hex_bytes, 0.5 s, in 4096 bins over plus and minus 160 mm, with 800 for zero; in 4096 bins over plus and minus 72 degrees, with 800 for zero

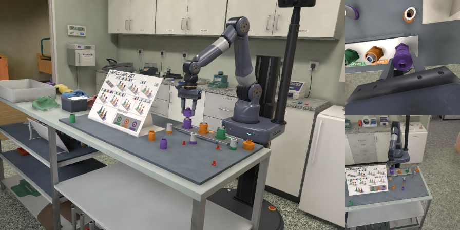R 98 313 1304, 0 100 0, -86 0 51, 47. Base. Camera 421, 1 25 97, 100 -6 0

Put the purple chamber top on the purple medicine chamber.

7FF7FA8CA800800800950800800800
